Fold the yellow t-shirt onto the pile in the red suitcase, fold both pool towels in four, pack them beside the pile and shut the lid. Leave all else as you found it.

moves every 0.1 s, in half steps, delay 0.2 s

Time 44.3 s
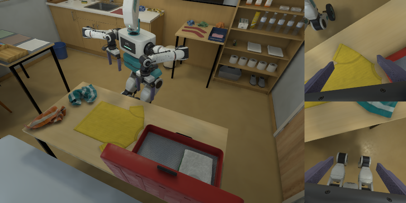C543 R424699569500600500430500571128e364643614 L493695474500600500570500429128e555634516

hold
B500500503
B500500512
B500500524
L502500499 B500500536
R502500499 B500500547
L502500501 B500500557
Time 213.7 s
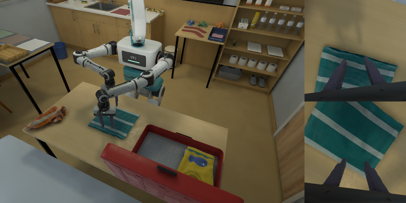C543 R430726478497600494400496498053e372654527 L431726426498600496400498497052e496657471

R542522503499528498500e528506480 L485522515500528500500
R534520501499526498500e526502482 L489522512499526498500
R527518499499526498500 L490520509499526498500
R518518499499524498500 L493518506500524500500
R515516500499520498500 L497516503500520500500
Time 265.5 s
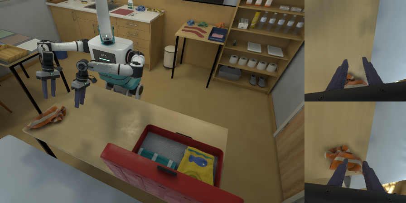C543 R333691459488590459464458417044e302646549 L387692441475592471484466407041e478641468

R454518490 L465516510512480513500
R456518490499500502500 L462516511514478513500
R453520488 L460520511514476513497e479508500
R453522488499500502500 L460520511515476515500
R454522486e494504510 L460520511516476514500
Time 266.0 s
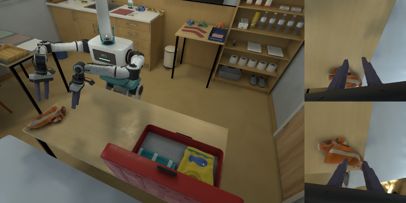C543 R322695457487590459463457418044e299650552 L379696443471593476502476403040e472644467

R458524485496502501500e495506505 L458522514516476514500
R460524482 L458522514520474513500
R460526484499500502500 L460522513524474510500
R464526483 L460522513525476507500
R466526483501500502500 L460522513524476506497
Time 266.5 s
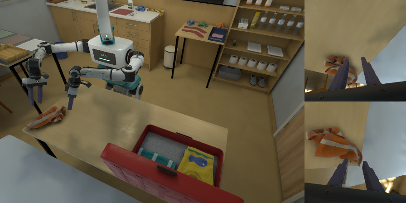C543 R308702452486589457463455419044e298653553 L367702447464592484530495405037e466648467

R467526485 L462522513524478506500
R468526484499502502500 L464522512523478506500
R473526485499502504500 L466520512521478507500
R475524486 L468518511521480507500
R478522488 L471516508518482505500
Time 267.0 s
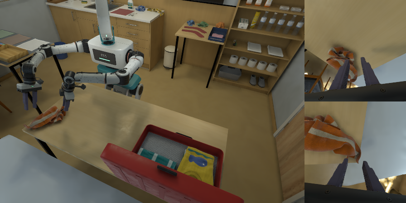C543 R299709448484589457464454419044e299656551 L356708451461592497550519416034e456654468

R480522487 L473516508516484506500
R484520488 L474514510514486504500
R487518489499500502500 L477514507514486504500
R487516489 L479512506514488504500
R487514491 L483510505511490503500
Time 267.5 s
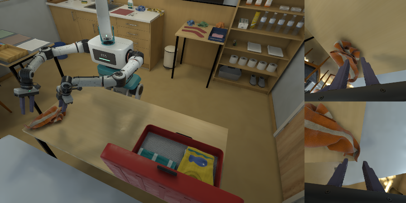C543 R293715445483589457464454419044e300659548 L349712453456590505561534429034e450659469

R492512492 L485510504509490502500
R493512491 L485508506509490502500
R493512491501500502500 L487506504509492502500
R494510493 L488506503507492502500e494500502
R495506497
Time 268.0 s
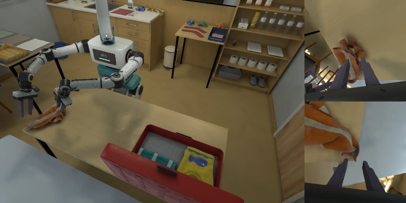C543 R290720442482588457464453419044e302661546 L343716455453588510568544441034e447662471

L498500501
hold
hold
R499504498
R498510494
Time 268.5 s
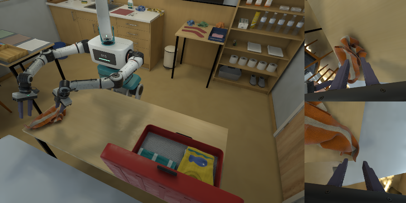C543 R289721441481588457465453419044e302662545 L342716455452587511570546445034e446662471

R497516490502500499500
R497518488
R496520487502500499500
R496524487502500499500
R496528487502500499500
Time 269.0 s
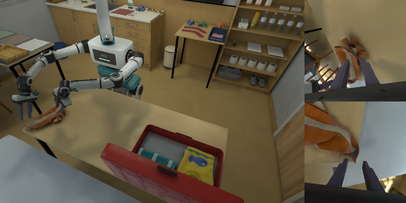C543 R288725439482589458465454418044e304664543 L342716455452587511570546445034e446662471

R494530487504500499497
R494530487
R497530488
R495526491500500500500
R496524495
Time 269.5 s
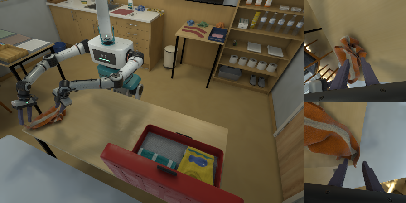C543 R287732436483590460464457417042e310667537 L342716455452587511570546445034e446662471

R498520494
R497514497502502499500
R499510498
R499510498
hold
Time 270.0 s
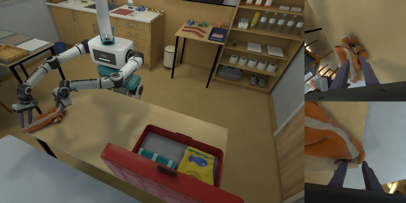C543 R286738434483591461464458417041e313670533 L342716455452587511570546445034e446662471

hold
hold
R499500498498500501504
R499498496498500501512
R496496495498498501500
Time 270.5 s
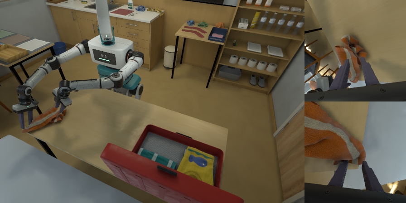C543 R286739433483591461463458417041e314671533 L342716455452587511570546445034e446662471

R496492493497498503519e498490501
R498494492495500504500
R498494492494500502504
R496496493 L500502500
R496496495498500501500
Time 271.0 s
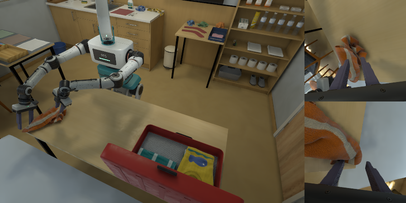C543 R286738432482589458465454418066e314670533 L342716455452587511570546445034e446662471

hold
hold
hold
R500496500
R501492502499504498497
R501490504
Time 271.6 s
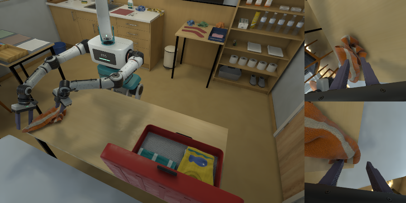C543 R285737431481588457465453419066e314670533 L342717455452587511570546445034e446662471

R503490503499504498496
R503490503499504498500
R503490503499504498500
R503488503498506499500
R502488506497506497496
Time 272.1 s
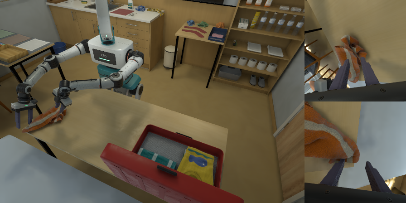C543 R286735432481588457462453420062e312668534 L342717455452587511570546445034e446662471

R502488506499506496500
R503488503499506496500
R502488501499506496500
R501490502499508496496
R500492500498514494500
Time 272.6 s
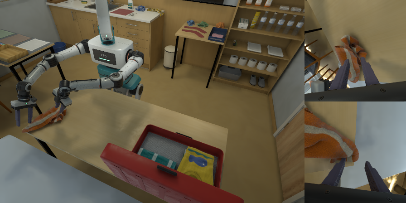C543 R286731433481588457456453424058e310667536 L342717455452587511570546445034e446662471

R500492500495520491500
R502492499495524489500
R500492500494524487496
R502490499494526487500
R500492500494528485497
